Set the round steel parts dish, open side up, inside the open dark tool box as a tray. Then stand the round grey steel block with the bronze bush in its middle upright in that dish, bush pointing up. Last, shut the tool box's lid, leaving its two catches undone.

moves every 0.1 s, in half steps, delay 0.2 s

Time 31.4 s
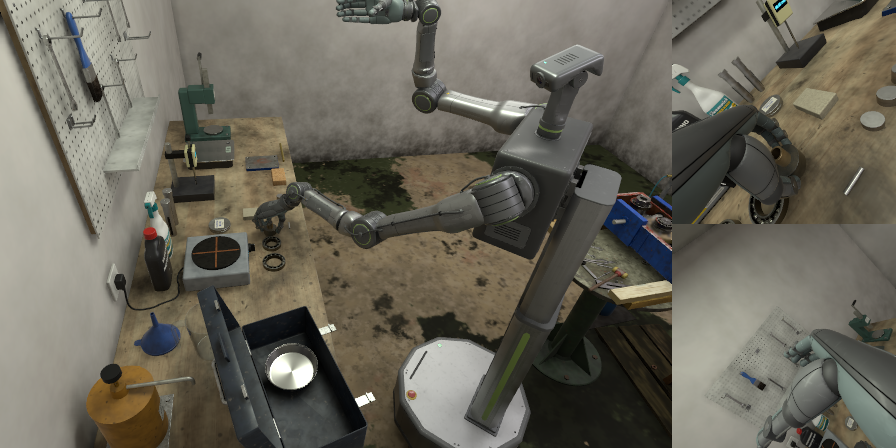C539 R520578608428505430430498572114t518487647i525624648m505625649r485625645l467623622e599657642 L447773579493600501598507480045t518477648i529414649m508415649r488449567l474450560e540721511

L510362432501498498500
L514368415
L519384397
L524402381
L530424366499498497500
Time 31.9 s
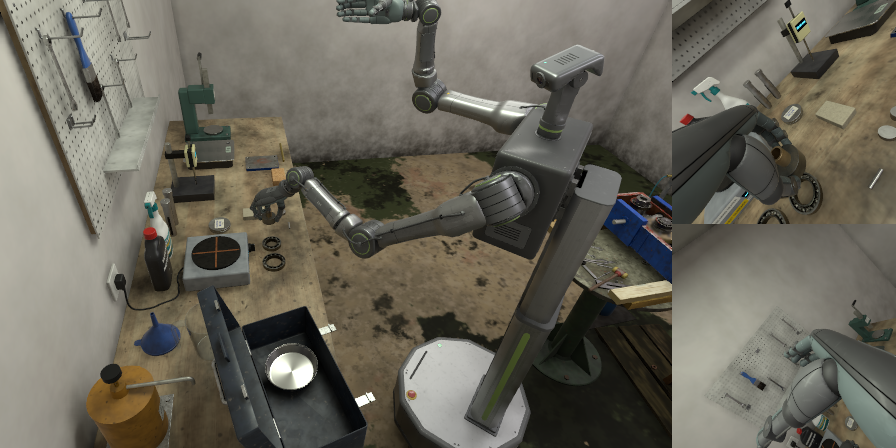C539 R520577608428505430430498572114t518487647i525624648m505625649r485625645l467623622e599657642 L448752569492600502598508481045t518477648i529414649m508415649r488449567l474450560e538723504

L534442356
L538462350498498499500
L540478348
L539490345498498499500
L536496346
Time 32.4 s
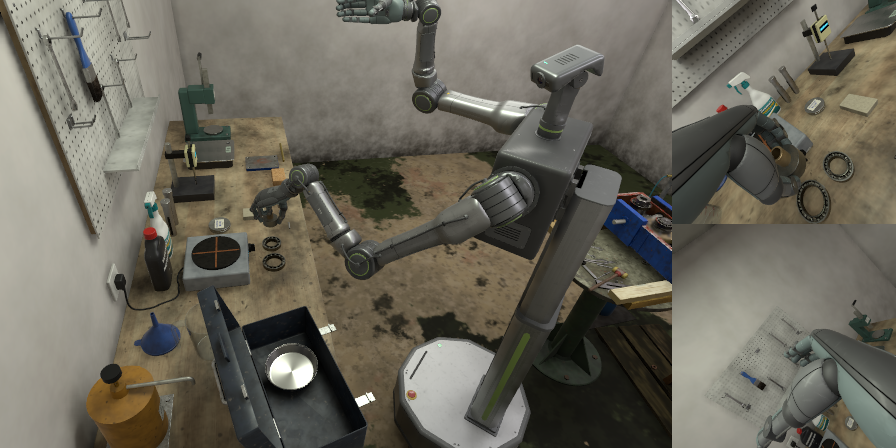C539 R520577608428505430430498572114t518487647i525624648m505625649r485625645l467623622e599657642 L454737542492600502598508482045t518477648i529414649m508415649r488449567l474450560e535729478

L535500345
L535500345498496499500
L535502345
L535500345
L533500344499496497500
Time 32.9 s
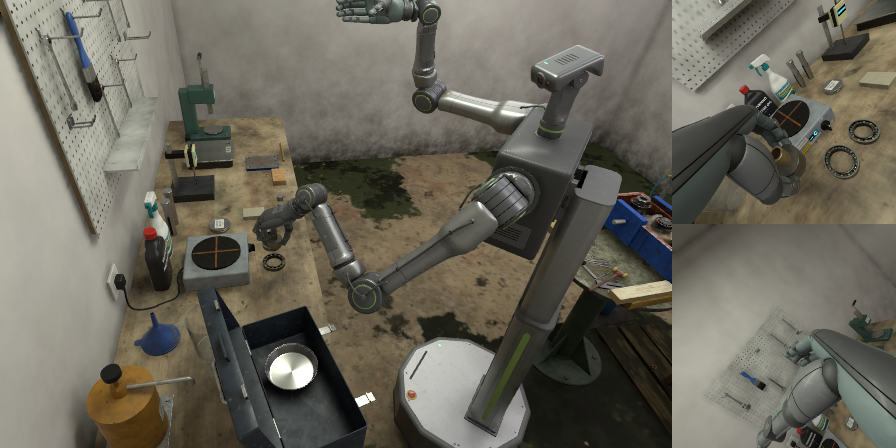C539 R520577608428505430430498572114t518487647i525624648m505625649r485625645l467623622e599657642 L460737515492600502598508483045t518477648i529414649m508415649r488449567l474450560e536731453

L533498347
L533500347499496497500
L533498347
L535498348500496500500
L533498347
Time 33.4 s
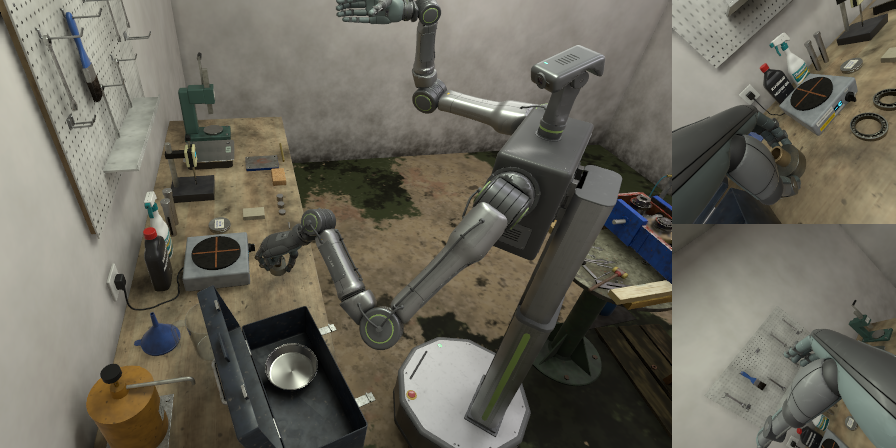C539 R520577608428505430430498572114t518487647i525624648m505625649r485625645l467623622e599657642 L466738485493600501599507486045t518477648i529414649m508415649r488449567l474450560e542721416

L534498349500496500500
L533498351
L532498363
L530496373500498500500
L527496385500496500500
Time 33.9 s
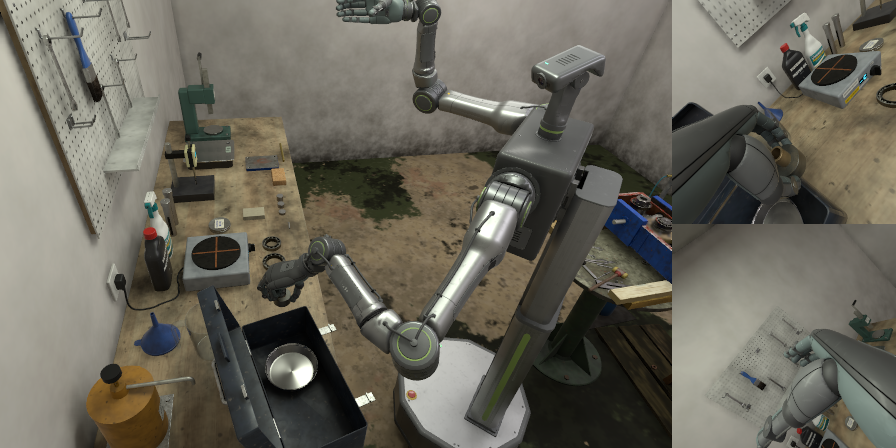C539 R520577608428505430430498572114t518487647i525624648m505625649r485625645l467623622e600657642 L472739453493600501599507488045t518477648i529414649m508415649r488449567l474450560e556684376

L523496397t503475494
L521496408
L519494421
L519494433
L515492450500498500500
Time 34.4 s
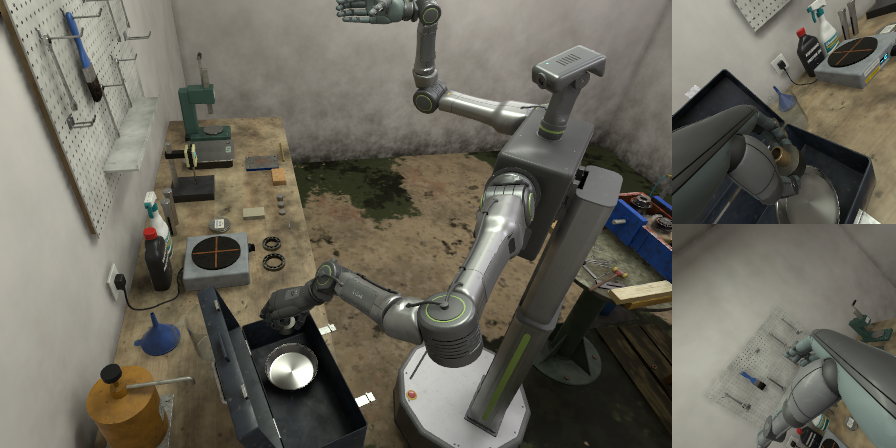C539 R520577608428505430430498572114t518487647i525624648m505625649r485625645l467623622e600657642 L476740433493600501599508490045t519477648i529414649m508415649r488449567l474450560e560654369

L512492465
L512492479
L512494486498500499500e470446540
Le477464530
hold
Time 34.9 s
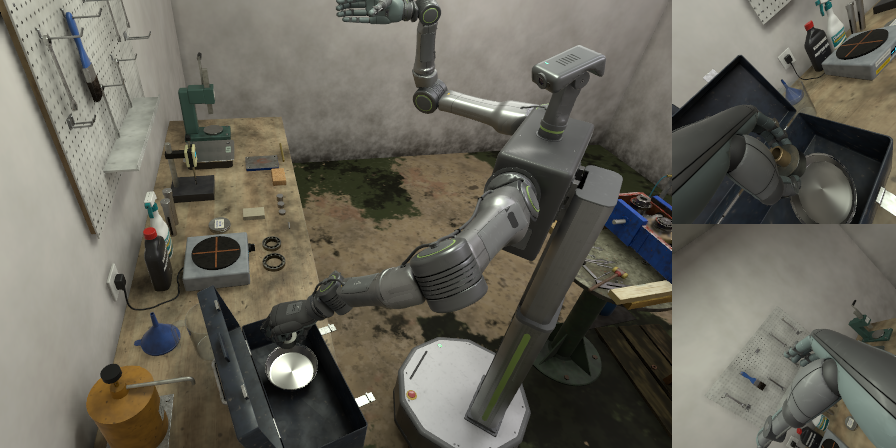C539 R520578608428505430430498572114t518487647i525624648m505625649r485625645l467623622e600657642 L478740423493600501599508491044t519477648i529414649m508415649r488449567l474450560e554628378

hold
hold
hold
hold
hold
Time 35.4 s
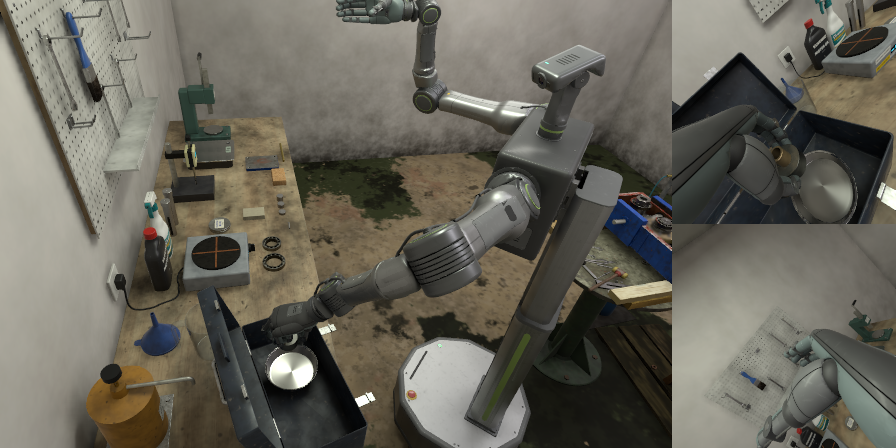C539 R520577608428505430430498572114t518487647i525624648m505625649r485625645l467623622e600657642 L479740422493600501599507490044t519477648i529414649m508415649r488449567l474450560e552625380

L508494496e522536471
L511504498e544582443
L514520500e563632424
L518534502t501475494e563652432
L519546503e557658444
L516558506
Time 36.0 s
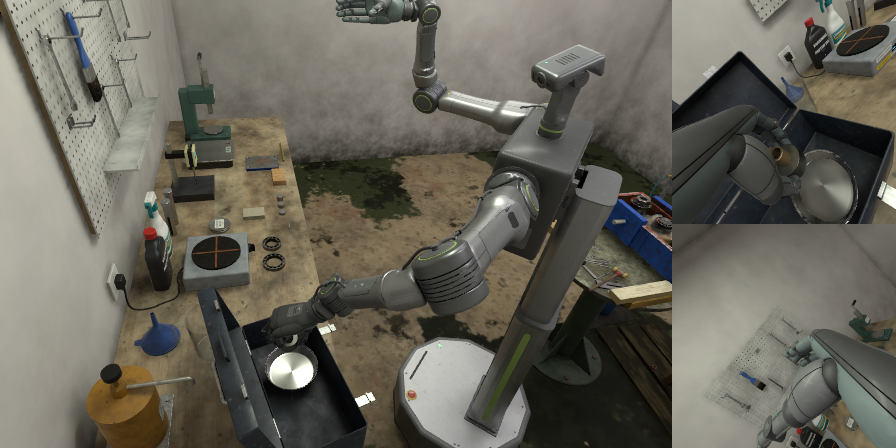C539 R520578608428505430430498572114t518487647i525624648m505625649r485625645l467623622e600657642 L479742422493600500599507491044t519477648i529414649m508415649r488449567l474450560e559639371

L513572506501500498500
L508582506
L507592504
L507596504
L506584502
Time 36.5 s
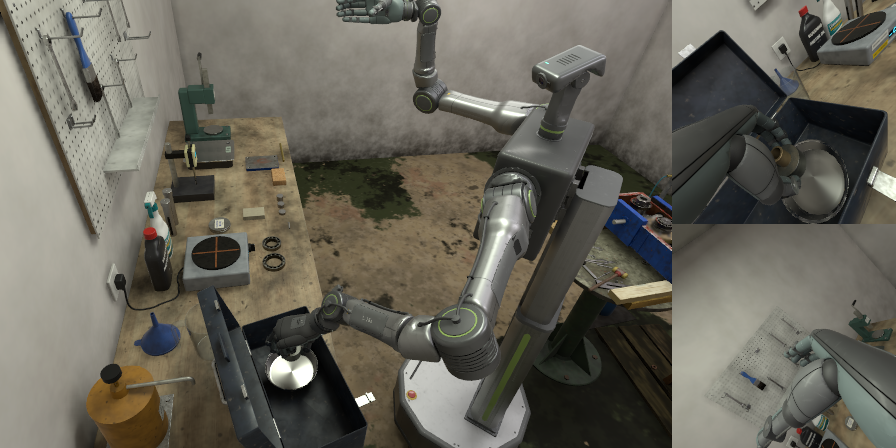C539 R520578608428505430430498572114t518487647i525624648m505625649r485625645l467623622e600657642 L481756423494600501599506491044t519477648i529414649m508415649r488449567l474450560e570672366

L505566503
L505546503
L506534502
L504520501
L504510501
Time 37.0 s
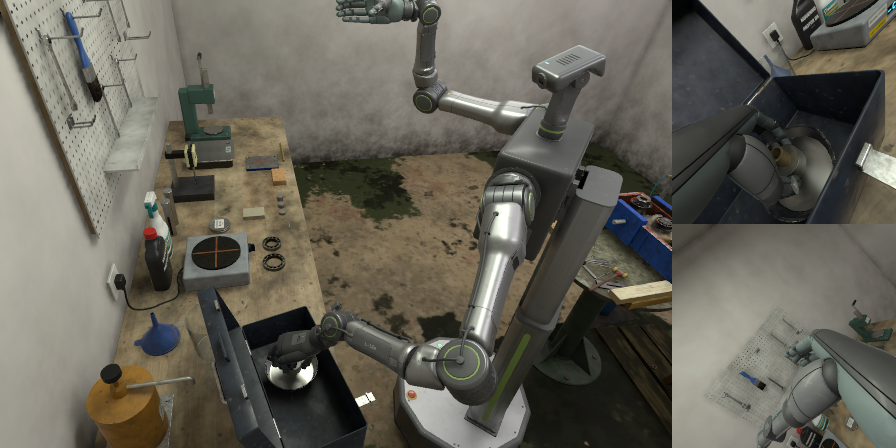C539 R520577608428505430430498572114t518487647i525624648m505625649r485625645l467623622e600657642 L481770423494600501599506491044t519477648i529414649m508415649r488449567l474450560e575691368

L503500499
hold
hold
hold
hold
L503494502
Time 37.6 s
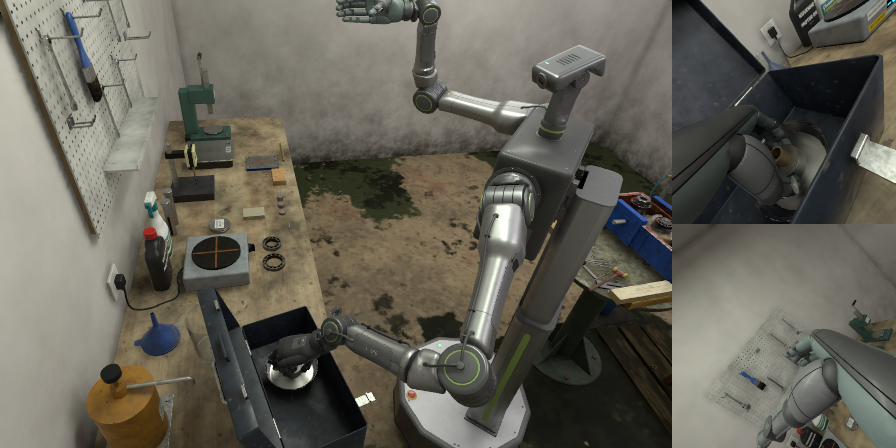C539 R520577608428505430430498572114t518487647i525624648m505625649r485625645l467623622e600657642 L481774423494600501599506491044t519477648i529414649m508415649r488449567l474450560e577695370

hold
hold
L503496502
L503500502
L503504502499500502500
L504506501
L504494501500500500500
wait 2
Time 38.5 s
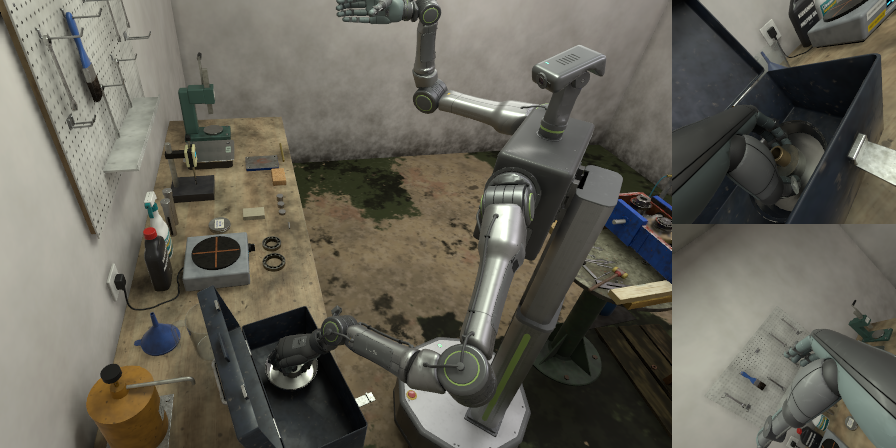C539 R520577608428505430430498572114t518487647i525624648m505625649r485625645l467623622e600657642 L481774423493600500599507490044t519477648i529414649m508415649r488449567l474450560e577696370

hold
Lt500475495i498514497
hold
L503496499t500479496i498512498m500509498
L503498499499500502500t501491499i499505499m500504499
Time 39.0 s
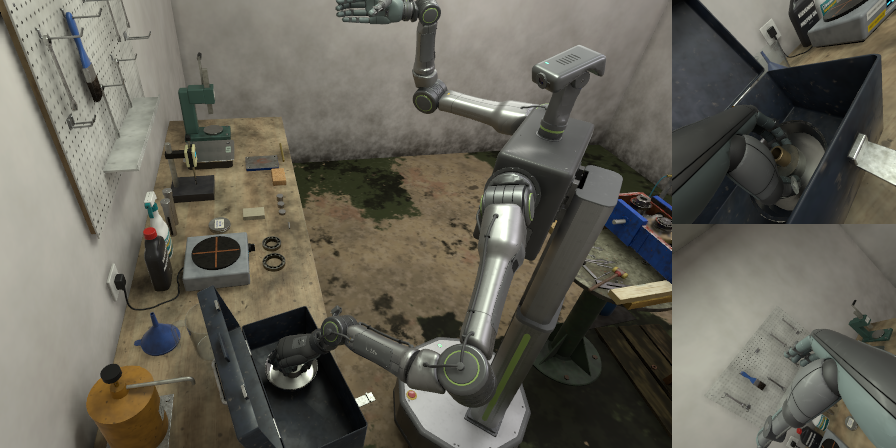C539 R520578608428505430430498572114t518487647i525624648m505625649r485625645l467623622e600657642 L481774423494600501599506491044t519477648i529414649m508415649r488449567l474450560e577696370

Lt501500500i500499500m500500499
Lt501500500m500499500
Lt501500500i500499500
Lt501500500i500499500m500499500
Lt500502500i500498500m500498500
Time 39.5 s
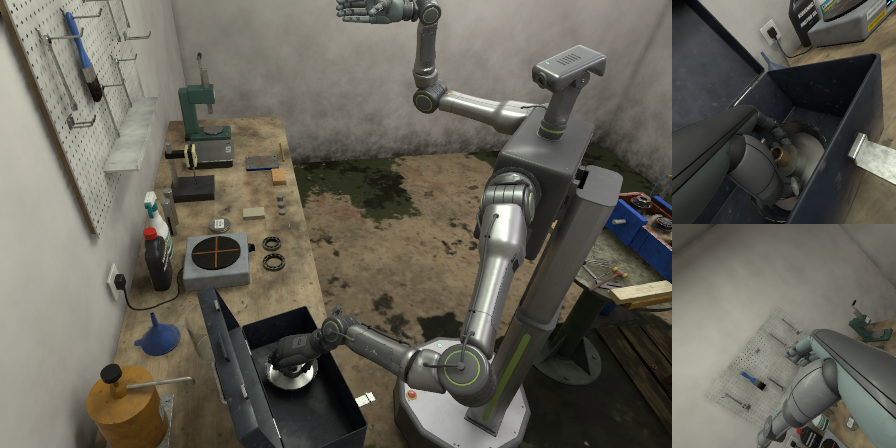C539 R520577608428505430430498572114t518487647i525624648m505625649r485625645l467623622e600657642 L481774423493600500599507491048t518479648i529413649m508414649r488449567l474450560e577696370

Lt500505500i500493500m500492500r500501502l500501502
Lt499509500i500491500m500490500l500502504
Lt499509500i500490500m500489500r500502507l501504505
Lt500505500r500501505l501502506
Lm500497500
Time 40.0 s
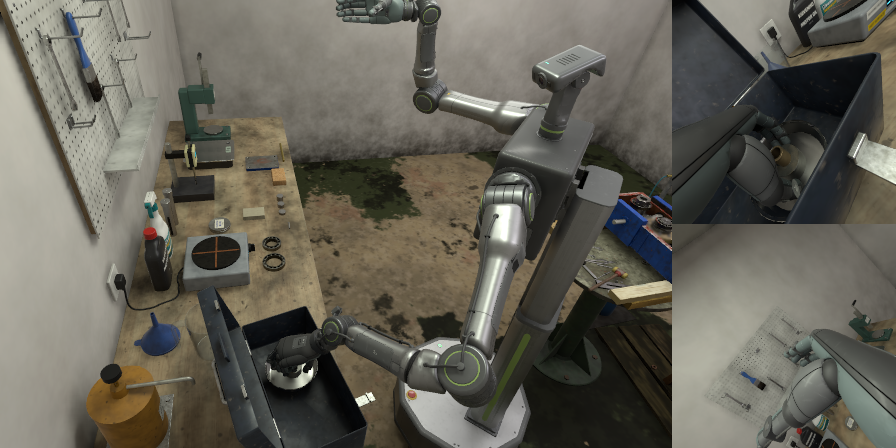C539 R520577608428505430430498572114t518487647i525624648m505625649r485625645l467623622e600657642 L481774423493600500599507491059t518484648i529406649m508407649r488450568l474451562e577696370

Lr500500502l501500504
Lr500500502
Lr500500502
Lr500500502l500500502
Lr500500502
Lr500500502
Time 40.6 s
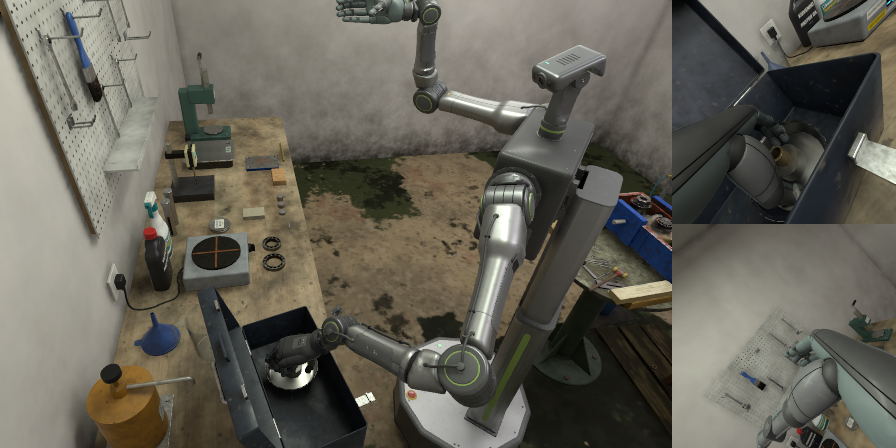C539 R520577608428505430430498572114t518487647i525624648m505625649r485625645l467623622e600657642 L481774423493600500599507491071t518489648i529400649m508400649r488451576l475454570e577696370

Lr500501502
L503494499
L503484499
L504470501501498503500
L504454501501496506500
L504444501500494507500
L504430501502492508500
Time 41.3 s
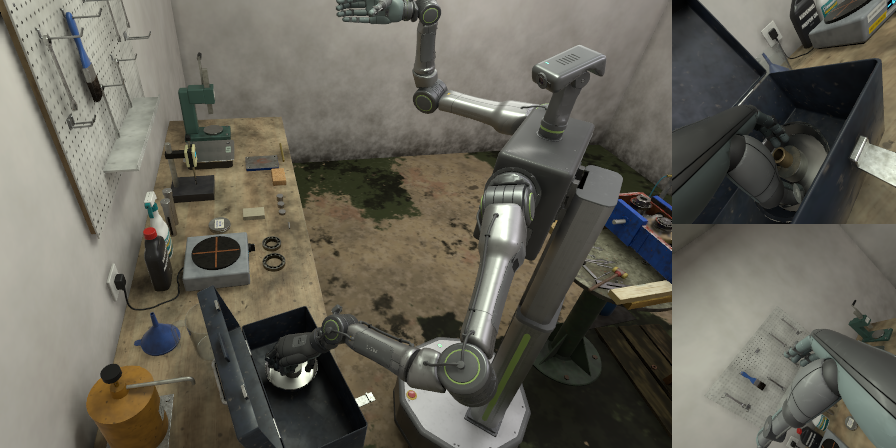C539 R520577608428505430430498572114t518487647i525624648m505625649r485625645l467623622e600657642 L481772423492600500599508491071t518489648i529400649m508400649r488452578l474454571e576694369

L506418499501488510500
L507412497500484514500
L509412497497478519500
L512420496494470527500
L514426493494464534500
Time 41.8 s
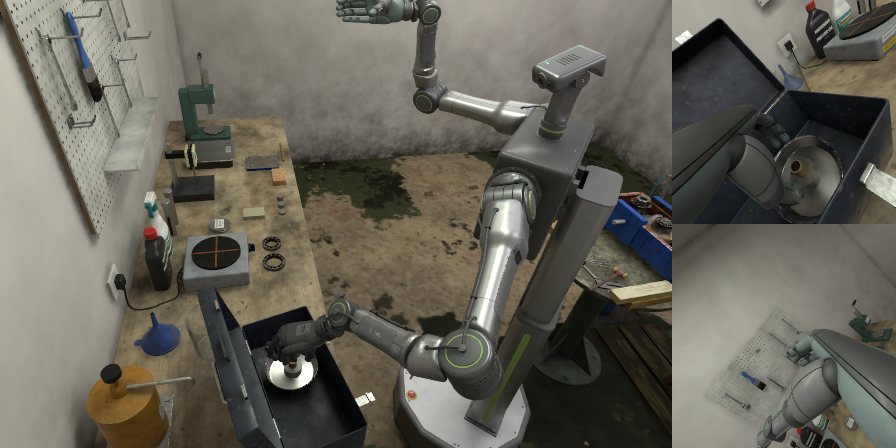C539 R520577608428505430430498572114t518487647i525624648m505625649r485625645l467623622e600657642 L481758423486599500599514498071t518489648i529400649m508400649r488452578l474454571e573679366

L516432491492458540500
L516436487493454543500
L510430485489452545500
L500418478489450545500
L481402468486452542500
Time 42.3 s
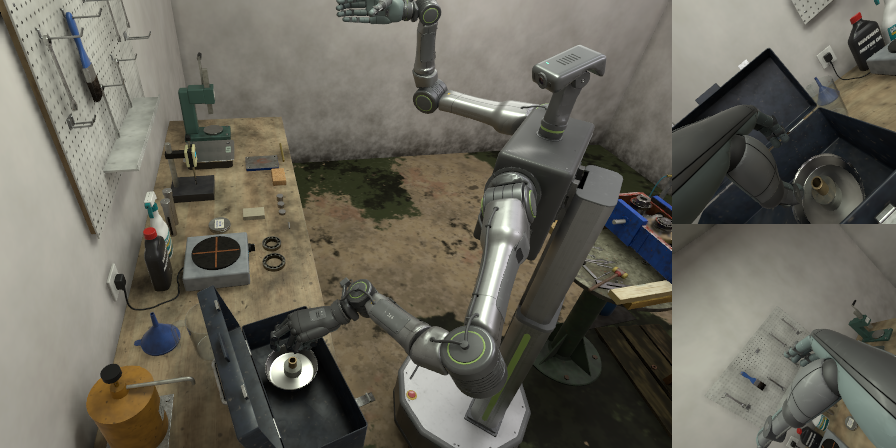C539 R520577608428505430430498572114t518487647i525624648m505625649r485625645l467623622e600657642 L482744421465593489591537521071t518489648i529400649m508400649r488452578l474454571e574676365

L462388455488458535500
L446382447488466528500
L435378442488474521500
L431376441488476518500
L429374440489478517500
